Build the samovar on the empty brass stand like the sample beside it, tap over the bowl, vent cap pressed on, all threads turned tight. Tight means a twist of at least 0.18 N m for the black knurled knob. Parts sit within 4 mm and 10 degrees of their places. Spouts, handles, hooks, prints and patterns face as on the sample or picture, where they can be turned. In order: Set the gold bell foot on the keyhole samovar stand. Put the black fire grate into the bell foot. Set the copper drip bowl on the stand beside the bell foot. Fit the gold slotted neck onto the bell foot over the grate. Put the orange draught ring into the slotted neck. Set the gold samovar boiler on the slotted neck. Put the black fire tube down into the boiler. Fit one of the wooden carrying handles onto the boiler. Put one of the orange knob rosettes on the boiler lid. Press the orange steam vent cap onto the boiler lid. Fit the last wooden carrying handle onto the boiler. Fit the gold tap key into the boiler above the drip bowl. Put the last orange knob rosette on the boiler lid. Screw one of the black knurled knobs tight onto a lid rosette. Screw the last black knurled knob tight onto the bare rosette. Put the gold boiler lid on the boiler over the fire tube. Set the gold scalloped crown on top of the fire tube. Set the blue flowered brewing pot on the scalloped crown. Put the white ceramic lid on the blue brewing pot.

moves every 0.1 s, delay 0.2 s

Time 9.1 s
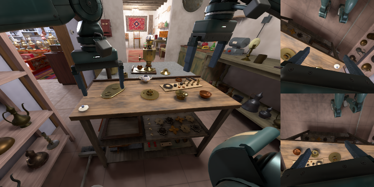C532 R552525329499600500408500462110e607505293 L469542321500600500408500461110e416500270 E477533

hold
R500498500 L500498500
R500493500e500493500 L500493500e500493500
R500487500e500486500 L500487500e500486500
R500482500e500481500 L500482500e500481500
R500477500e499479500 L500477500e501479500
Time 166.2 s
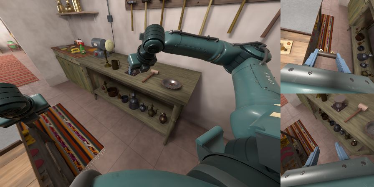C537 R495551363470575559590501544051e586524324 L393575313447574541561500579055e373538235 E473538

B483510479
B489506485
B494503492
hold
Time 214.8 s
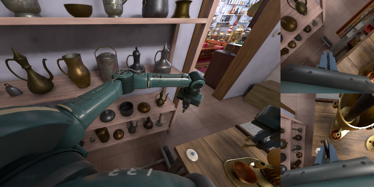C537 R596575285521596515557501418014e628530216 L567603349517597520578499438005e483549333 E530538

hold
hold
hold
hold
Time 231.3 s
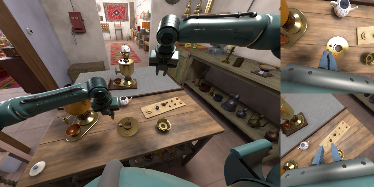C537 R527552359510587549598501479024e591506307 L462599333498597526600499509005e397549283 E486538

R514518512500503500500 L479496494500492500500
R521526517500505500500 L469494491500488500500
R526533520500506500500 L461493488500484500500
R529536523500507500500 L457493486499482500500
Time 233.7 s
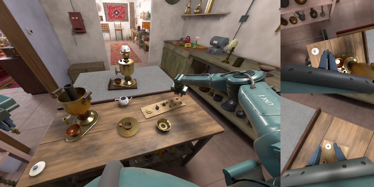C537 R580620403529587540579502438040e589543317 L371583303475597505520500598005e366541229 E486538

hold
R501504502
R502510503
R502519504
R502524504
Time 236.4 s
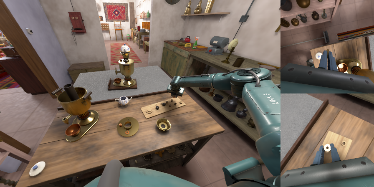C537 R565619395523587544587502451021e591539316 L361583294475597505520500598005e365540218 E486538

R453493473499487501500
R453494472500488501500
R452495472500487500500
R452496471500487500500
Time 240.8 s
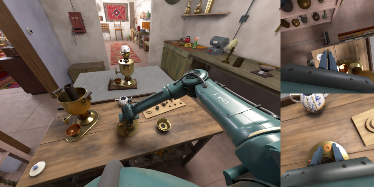C537 R481631350487587548597501524033e552545325 L360583294475597505520500598005e365540217 E486538

R501487500500501500500 L512497510
R502482501499502500500 L520496516
R510479505496507499500 L527495523
R522480510493515499500 L533493529
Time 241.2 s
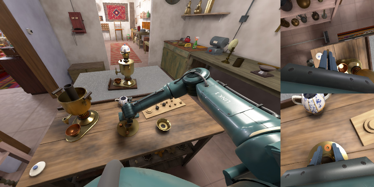C537 R481627350488587547597501523033e553542326 L364582297475597505520500598005e365541223 E486538

R532485514491521499500e509494499 L536493531e505496541
R539491518489525499500e518493499 L538493532
R542495520489526501509e523497498 L538492532
R543499519489526502500 L537493531
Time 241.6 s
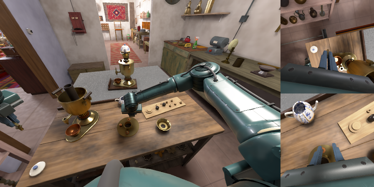C537 R492619355500592539600501498033e560538325 L378580310475597505520500598005e368540240 E486538

R542502519489526503500 L534494529
R541502520489526504500 L530494525
R541503519490525505500e520504496 L523495519e513491524
R540502519491525506500 L514497512e508491514
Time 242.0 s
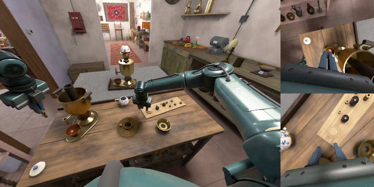C537 R510619363508598520591501459042e571540324 L394577323475597505520500598005e374539257 E486538

R536500518492524506500 L507498506e504493506
R531500515493520506500
R523500512495515505500
R515499508497510503500
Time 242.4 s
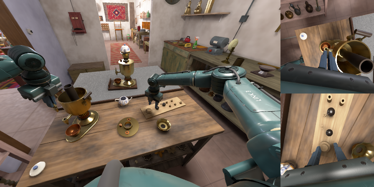C537 R527619371503600504570501428042e578542322 L400575328475597505520500598005e376536262 E486538

R507499504499505501500
hold
hold
R500500500500500500500
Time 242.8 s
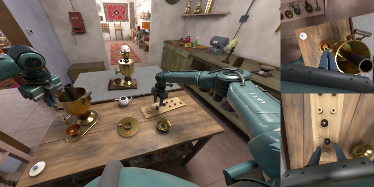C537 R532619374499600500560500420042e580543321 L400575328475597505520500598005e376536261 E486538

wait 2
L500504500
L500509500
L500516500
L500522500500501500500
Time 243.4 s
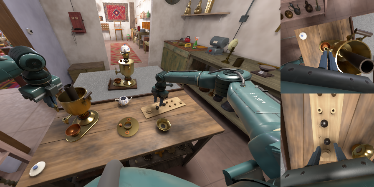C537 R532619375499600500560500420042e580543321 L400577328475597505520500598005e376536261 E486538

L500524500
L500522500
L500518500
L500512500
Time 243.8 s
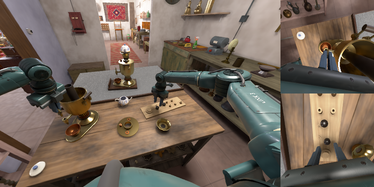C537 R532619375499600500560500420042e580543321 L400587328475597505520500598005e376541261 E486538

L500509500500500499500
L500506500
L500503500
hold
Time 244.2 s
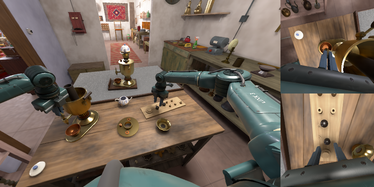C537 R532619375499600500560500420042e580543321 L400591328476597505520500598005e376542260 E486538

hold
L500505500
L500509500
L500509500
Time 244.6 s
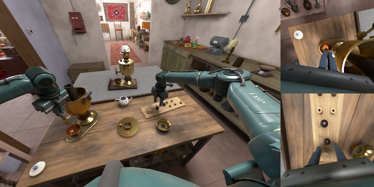C537 R532619375499600500560500420042e580543321 L400592328475597505520500598005e376543260 E486538

L500506500
L500503500
hold
hold
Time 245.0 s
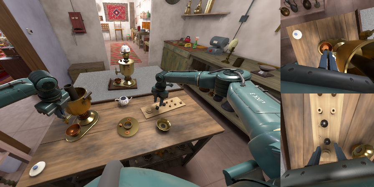C537 R532619375499600500560500420042e580543321 L400595328475597505520500598005e376544260 E486538

L500501500
L500502500500500500510
hold
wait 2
R501501500 L500499500
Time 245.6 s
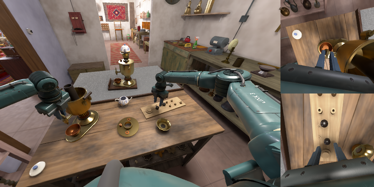C537 R532619375499600500560500420042e580543321 L400596327475597505520500598015e376544260 E486538

R501505500 L500495500
R500511501 L500489500
R500519500 L500482500
R500524500 L500478500
R500520500 L500481500
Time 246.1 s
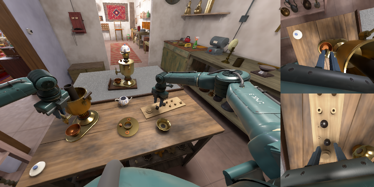C537 R532622375499600500560501420042e579545321 L400592327476597505520500598015e375543260 E486538

R500514500 L500487500
R500507500 L500493500
hold
hold
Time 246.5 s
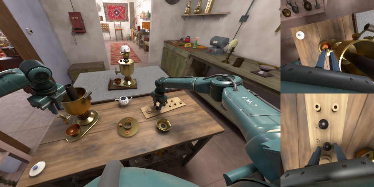C537 R532630375499600500560500420042e578549321 L400585327476597505520500598015e376540260 E486538

R500500500500500500460
R500500500500500500460
R500500500500500500460
R500500500500500500467
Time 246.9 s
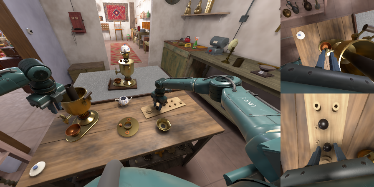C537 R532630375499600500560500420028e578549321 L400585327476597505520500598015e376540260 E486538

hold
hold
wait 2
R500495500
R500489500
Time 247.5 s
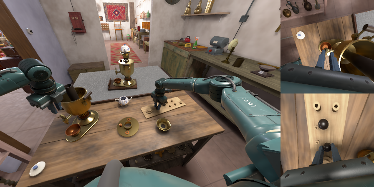C537 R532630375499600500560501420025e578549321 L400585327476597505520500598015e376540260 E486538

R499483499500499500500e502488501
R496480496500496500500
R487478488500488500500
R478479479500480500500
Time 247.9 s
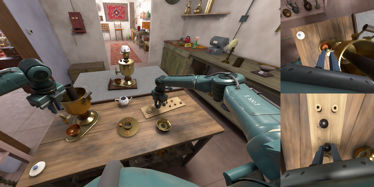C537 R532624374499600500562501422025e579545321 L400585327476597505520500598015e376540260 E486538

R470483472500476500500
R466486468500474500500
R464490467499473500500e490492503 Le499500500
R464492467499473500500e486492504
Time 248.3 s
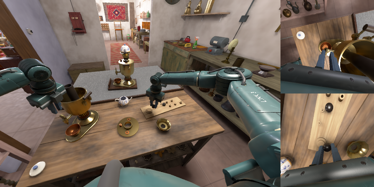C537 R520616362499600500585501448025e579541321 L400585327476597505520500598015e376540260 E486538

R465495466500473500500e485495504
R464497466500473500500e480499505
R463499466499473500500e477500505
R464501466499474500500e473501505
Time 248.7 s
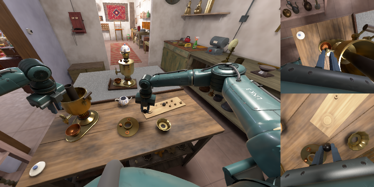C537 R504613347500600500599500487025e572538324 L400585327475597505520500598015e376540260 E486538

R464505466500474501500e472503504
R465508467500474501500e470505503
R471511472500477500500e473507502
R477513478500481500500e478507501
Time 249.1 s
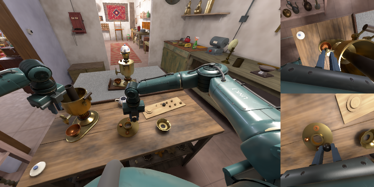C537 R488616333500600500596500528025e559540325 L400585327475597505520500598015e376541260 E486538

R485512486500487501500 Le500498500
R493508494500493500500
R498505498500497500500
hold
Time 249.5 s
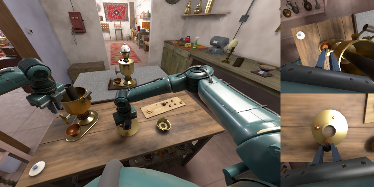C537 R481620326500600500588500547025e552542326 L400585328475597505520500598015e376540260 E486538

R500500500
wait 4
R500503500
R499506500
R499509500
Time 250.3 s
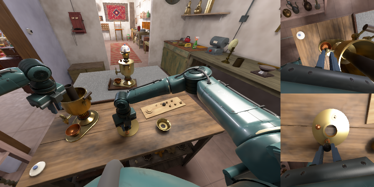C537 R481621326500600500588500548025e552542325 L400585327476597505520500598015e376540260 E486538

R500510500
R500510500
R500509500
R500507500499500500500
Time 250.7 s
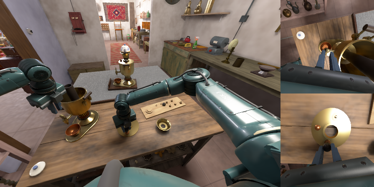C537 R481625326500600500588500548025e551545325 L400585327476597505520500598015e376540260 E486538

R500506500
hold
R500502500
hold
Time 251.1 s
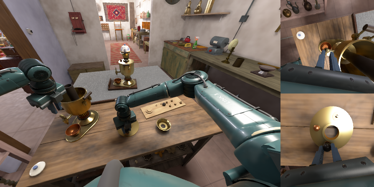C537 R481628326500600499588501548025e550546325 L400585327476597505520500598015e376540260 E486538

hold
R500501500500511500500
R500501500500523500500
R500502500500528500500
R500502500500530500500
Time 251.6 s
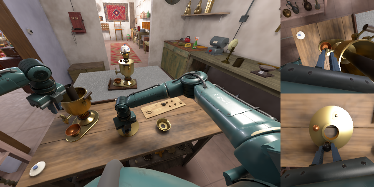C537 R481628326500600499593501537024e551547325 L400585327476597505520500598015e376540260 E486538

R500502500500538500500e500501500
R500502500500547500500
R501502500500552499500
R501502500500553499500e499502500
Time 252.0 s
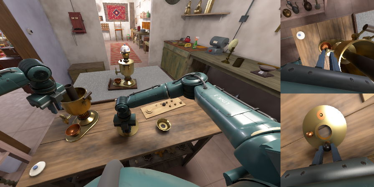C537 R481628326499600499599501485024e551548325 L400585327476597505520500598015e376540261 E486538

R501502500500553499500
R501502500500553499500
R501502500500553499500
R501502499500553499500e501503499
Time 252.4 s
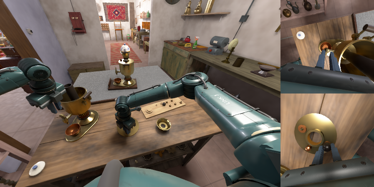C537 R481627326499600500559500419024e552548325 L400584328476597505520500598015e376540261 E486538

R501502499499553499500
R501502499499553499500e499501500
R501502499499553500500
R501502499499553500500
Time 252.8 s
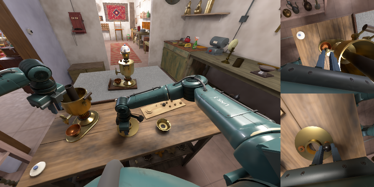C537 R480628326499600500483500401024e552551325 L400586327476597505520500598015e376540261 E486538

R501502499499553499500
R501502499499553499500e501505499
R501502499499552500500
R501502499499552500500e502505499
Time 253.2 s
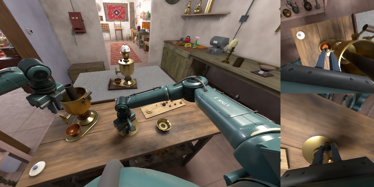C537 R480628326500600500417500444024e552552325 L400585327476597505520500598015e376540260 E486538

R501502499499553500500
R500502499500553500500e500503500
R500502499500553499500
R500502499499553500500
